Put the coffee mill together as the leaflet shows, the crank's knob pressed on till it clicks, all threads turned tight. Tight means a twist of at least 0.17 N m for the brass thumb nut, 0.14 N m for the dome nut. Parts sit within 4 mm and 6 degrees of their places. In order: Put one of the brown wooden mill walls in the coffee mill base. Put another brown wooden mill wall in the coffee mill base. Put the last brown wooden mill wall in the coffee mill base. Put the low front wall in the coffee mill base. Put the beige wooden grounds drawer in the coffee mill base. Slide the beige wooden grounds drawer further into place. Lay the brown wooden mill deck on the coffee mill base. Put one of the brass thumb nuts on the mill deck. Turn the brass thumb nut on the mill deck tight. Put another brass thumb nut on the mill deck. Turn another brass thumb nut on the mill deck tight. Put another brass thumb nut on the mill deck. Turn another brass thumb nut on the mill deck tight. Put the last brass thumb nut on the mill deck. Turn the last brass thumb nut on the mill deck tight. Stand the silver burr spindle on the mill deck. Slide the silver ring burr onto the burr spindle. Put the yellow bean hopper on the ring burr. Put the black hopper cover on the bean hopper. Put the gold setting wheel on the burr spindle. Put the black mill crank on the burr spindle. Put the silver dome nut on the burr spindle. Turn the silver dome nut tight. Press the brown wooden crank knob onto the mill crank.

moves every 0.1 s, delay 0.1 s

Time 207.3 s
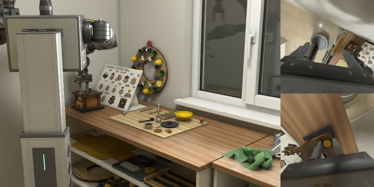C513 R407637831500600500411501454034e453546799 L309529787500600499559501580110e269457739

hold
hold
hold
R500497500e500495501
R501492500e502489502
R503483500500499500500e505481503
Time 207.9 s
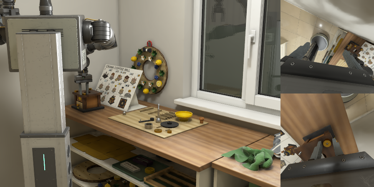C513 R406636831500600500411501454034e453544800 L309529787500600499559501580110e269458739

R507476500500497500500e508474504
R517476499500494500500e518472502
R529480499500490500500e528477500
R541488499499486500500e537484496
R550494498499482500500e542489494
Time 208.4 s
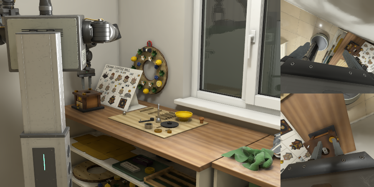C513 R416626831500600501417501444034e465532800 L308529787500600499559501580110e269458739

R555498497500480500500e546491491
R557499495500478500503e547491487
R558501491499477500500e547493485
R557500490500477500504e546492482
R561500486500475500500e547491477
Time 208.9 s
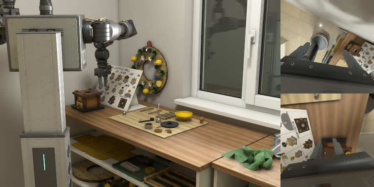C513 R445625829500600500445500417038e490527794 L309529787500600499559501580110e269458739

R563499483500472500500e547489474
R564501479500471500500e547492470
R563500476500470500500e545491467
R561501471500469500503
R558501467500469500500e544500458
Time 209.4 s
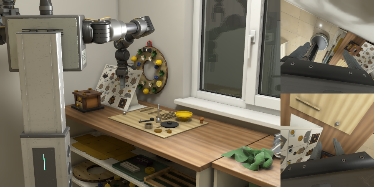C513 R479625819500600500494500400041e515522778 L309529787500600499559501580110e269458739

R556500462500468499500e544507452
R553500458500468499500e541508448
R550501455500468500500e537505445
R547501452500468500500e533506442
R543501447500469499500e529509438
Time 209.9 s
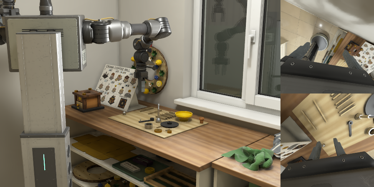C513 R508626798500600501550501414041e537526749 L309529787500600499559501580110e269457739

R539501445500469499500
R534502444500470500500
R531504442499471500500
R528509441499472499500
R524515440500472500500
